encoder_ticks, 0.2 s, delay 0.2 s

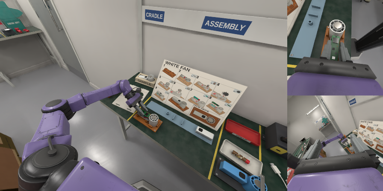R joints 145 108 93 141 131 58 -4, 291 -189 1429, 47 88 -7, 81 -47 -36, 94. L joints 56 62 113 90 100 88 -112, 489 211 979, -15 -76 -63, -98 20 0, 27. Torso joints 826. Base. Camera 123 35 1543, 63 30 -72, 44 -90 0
3702,3271,3108,3651,3533,2711,1998,94,2685,2750,3337,3071,3185,3050,770,27,826,0,0,2048

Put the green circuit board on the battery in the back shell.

3702,3271,3108,3651,3533,2710,1998,94,2677,2744,3332,3064,3185,3040,765,25,826,0,0,2048
